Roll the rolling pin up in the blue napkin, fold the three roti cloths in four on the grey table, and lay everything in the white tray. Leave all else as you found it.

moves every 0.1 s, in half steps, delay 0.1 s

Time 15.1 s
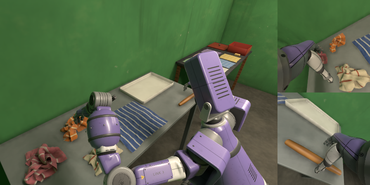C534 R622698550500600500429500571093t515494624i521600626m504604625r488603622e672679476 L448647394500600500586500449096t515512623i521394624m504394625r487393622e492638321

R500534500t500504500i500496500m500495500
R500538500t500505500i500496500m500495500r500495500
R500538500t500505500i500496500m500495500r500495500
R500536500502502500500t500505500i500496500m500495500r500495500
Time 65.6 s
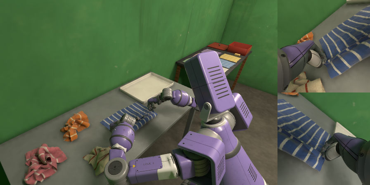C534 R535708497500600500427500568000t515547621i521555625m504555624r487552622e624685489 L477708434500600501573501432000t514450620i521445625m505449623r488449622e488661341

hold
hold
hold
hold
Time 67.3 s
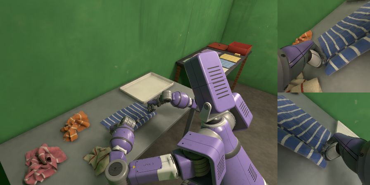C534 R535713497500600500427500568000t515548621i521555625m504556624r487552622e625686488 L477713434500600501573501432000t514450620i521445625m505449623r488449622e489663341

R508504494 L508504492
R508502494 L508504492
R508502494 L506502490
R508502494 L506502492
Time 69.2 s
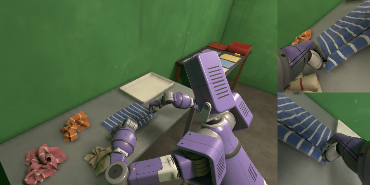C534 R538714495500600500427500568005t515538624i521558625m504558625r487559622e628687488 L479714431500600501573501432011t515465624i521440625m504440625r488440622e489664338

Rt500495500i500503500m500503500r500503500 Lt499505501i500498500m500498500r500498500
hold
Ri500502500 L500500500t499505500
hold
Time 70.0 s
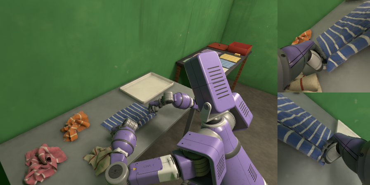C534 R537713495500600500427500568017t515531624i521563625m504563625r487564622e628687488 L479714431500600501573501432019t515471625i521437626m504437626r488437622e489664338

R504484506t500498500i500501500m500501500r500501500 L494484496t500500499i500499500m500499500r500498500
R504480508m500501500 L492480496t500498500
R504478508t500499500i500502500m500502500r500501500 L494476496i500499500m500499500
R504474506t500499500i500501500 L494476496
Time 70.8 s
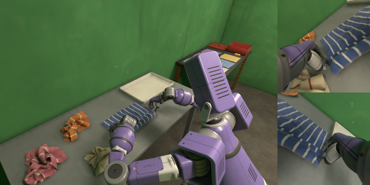C534 R539705497500600500427500568024t515527624i521566625m504567625r487567622e627683490 L477705430500600501573501432025t515473624i521434626m504433626r488433622e489660337

R500482500 L498482500
L500492500
L500498500
hold
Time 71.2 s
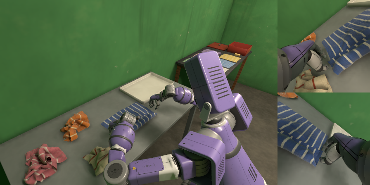C534 R539701498500600500427500568025t515527624i521567625m504567625r487568622e626682491 L477701430500600501573501432025t515473624i521433626m504433626r488432622e488658337

hold
R504496502 L506494502502500502500
R510494506 L516488505504500504500
R518488513 L530478511506500506500
R523484517 L539474516508500510500
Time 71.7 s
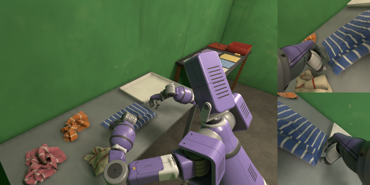C534 R539701498500600500427500568025t515527624i521567625m504567625r487568622e627681491 L478701430499600502573502432025t515473624i521433626m504433626r488432622e488658337

R527480519 L549470518512500512500e497496518
R529482521 L555474520512500512500e497498524
R529484523 L559482522512500512500e497504530
R525486525 L561494522512500512500
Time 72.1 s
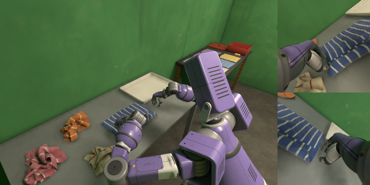C534 R545697502500600500427500568025t515527624i521567625m504567625r487568622e632679492 L487694434490599509573513433025t515473624i521433626m504433626r488432622e488658340

R523490525500496500500 L559502522512500512500
R521490525500494500500 L561502522512500512500
R521492525500492500500 L561504522512500510500
R521492525500490500500 L561506524510500510500
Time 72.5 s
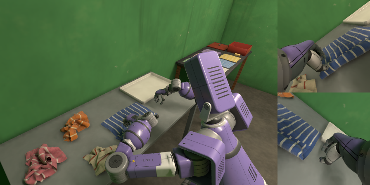C534 R549695507499600500425500566025t515527624i521567625m504567625r487568622e638676493 L499694439481597517571526434025t515473624i521433626m504433626r488432622e488662349

R521494523500486500500 L561510524510500510500e512522561
R521494525500484500500 L563512525510500512500e515522567
R519494523500482500500 L561516524510500512500e519526565
R519496521500480500500 L563520525510500510500e525532565
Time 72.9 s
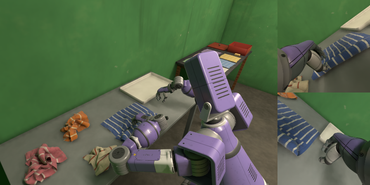C534 R554693512500600500419500559025t515527624i521567625m504567625r487568622e643673493 L511695444473593524569536437025t515473624i521433626m504433626r488432622e490666361

R517496519500480500500 L559524524510500508500e528532559
R513498517500482500500 L551524522508500508500
R510498512500486500500 L539520516506500506500
R506500508500490500500 L524512509504500504500
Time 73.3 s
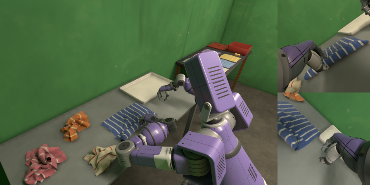C534 R557692516500600500412500547025t515527624i521567625m504567625r487568622e648671493 L523699450467589530566545439025t515473624i521433626m504433626r488432622e496673374

R504500502 L512508504
L504504502
hold
hold
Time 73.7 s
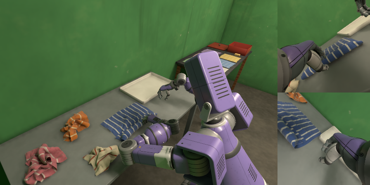C534 R558692517500600500410500543025t515527624i521567625m504567625r487568622e649670493 L526701451465588532565547440025t515473624i521433626m504433626r488432622e498675377

Li500499500
Lt515494500i501487501m500495501r500499500
Lt539477492i502464497m499472504r499488502
Lt550458477i504439483m500440496r497459499
Lt536444462i504441474m500428480r496443490
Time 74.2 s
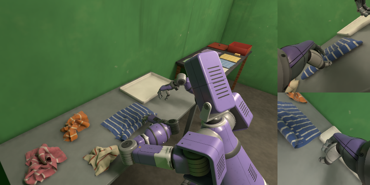C534 R558692517500600500410500544025t515527624i521567625m504567625r487568622e649670493 L526701451465588532565547440034t542461622i523409626m504416629r487424623e498675377

Lt503442455i503462476r496439474
Lt492463469i502484486
Lt487481486i501495494m501490491
Lt493494497i501497497m501493493r500495494
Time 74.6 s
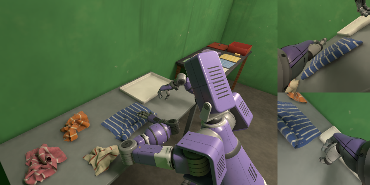C534 R558692517500600500410500544025t515527624i521567625m504567625r487568622e649670493 L526701451465588532565547440029t561400575i526359599m504353608r483357600e498675377

Li500498498r500497497
L500504500
L498510502
L498520502r499500500
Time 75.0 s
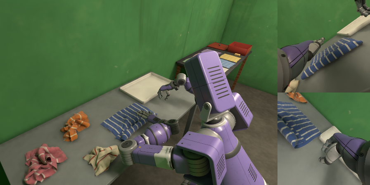C534 R558692517500600500410500544025t515527624i521567625m504567625r487568622e649670493 L526702451465588532565547440030t556396574i527356597m505347602r483354596e498675377

L498528502i500500499r500501501
L498534504
L496538504i500500499e502510494
L496540506e502510494
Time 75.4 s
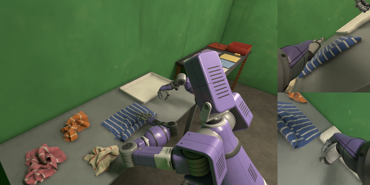C534 R558692517500600500410500544025t515527624i521567625m504567625r487568622e649670493 L526708452465588531565547440029t556396574i527357596m505347602r482355597e499678375

L496538506i500500501e502512494
L496536504e504514492
L498532502e502512494
L498524502
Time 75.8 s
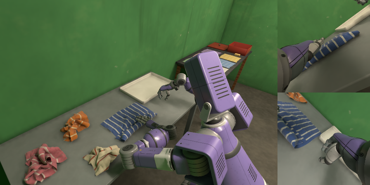C534 R558692517500600500410500544025t515527624i521567625m504567625r487568622e649670493 L525715453465588531565547440030t556396574i527356597m505347602r482355597e499680374

L500514502i500500499
L500506502
L500502500i500500499
hold
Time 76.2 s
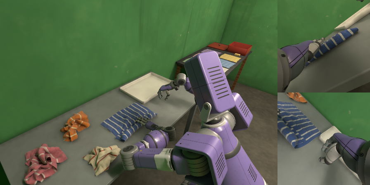C534 R558692517500600500410500544025t515527624i521567625m504567625r487568622e649670493 L525718453465588532565547440029t556396574i527357596m505347602r482355597e500681374

hold
L500502500
L500506500
L500508500
L500508500
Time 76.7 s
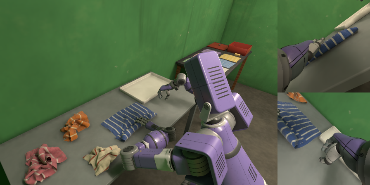C534 R558692517500600500410500544025t515527624i521567625m504567625r487568622e649670493 L525719453465588532565547440029t556396574i527357596m505347602r482355597e500682374

L500508500
L500510500
L500510500
L500510500
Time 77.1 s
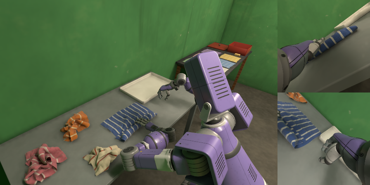C534 R558692517500600500410500544025t515527624i521567625m504567625r487568622e649670493 L525721453466588532565547440029t556396574i527357596m505347602r482355597e500683373

L500508500
L500510500
L500510500502502500500
L500510500
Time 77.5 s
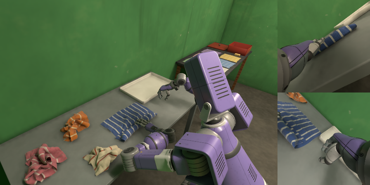C534 R558692517500600500410500544025t515527624i521567625m504567625r487568622e649670493 L525722453465588532565547440029t556396574i527357596m505347602r482355597e501683373

L500508500
L500508500
L500506500
hold
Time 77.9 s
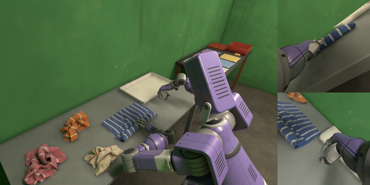C534 R558692517500600500410500544025t515527624i521567625m504567625r487568622e649670493 L525724453466588533564547440029t556396574i527357596m505347602r482355597e501684372

hold
Li500500501
hold
L500502500
L498504502
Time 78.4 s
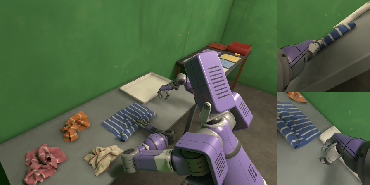C534 R558692517500600500410500544025t515527624i521567625m504567625r487568622e649670493 L525724453466588533564547440030t556396574i527356596m505347602r482355597e501684372

L496506504i500501501
L494506506
L492506508i500502502r500501501
L492504510
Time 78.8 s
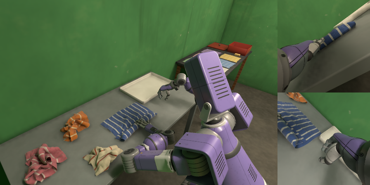C534 R558692517500600500410500544025t515527624i521567625m504567625r487568622e649670493 L524725454465588533564548440030t556396574i527355595m505347602r482354596e501685372

L490504510i500503503r500502502
L490504510i500503503
L490504510r500502502
L492504510
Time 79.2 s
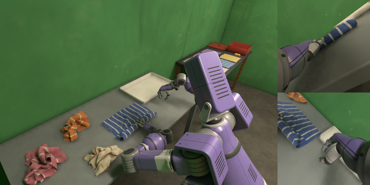C534 R558692517500600500410500544025t515527624i521567625m504567625r487568622e649670493 L522725456465588533564548440030t556396574i527356596m505347602r482355597e501684372

L492504510i500502503
L492506510498498500500
L490506510
L490504510498500498500
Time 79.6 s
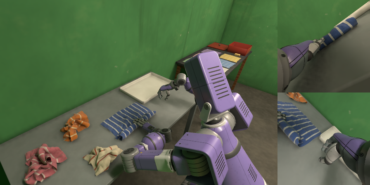C534 R558692517500600500410500544025t515527624i521567625m504567625r487568622e649670493 L520725458465588533564548441030t556396574i527356596m505347602r482356598e501684373

L490504508
L490506508
L490506510i500503503
L490506510r500499500
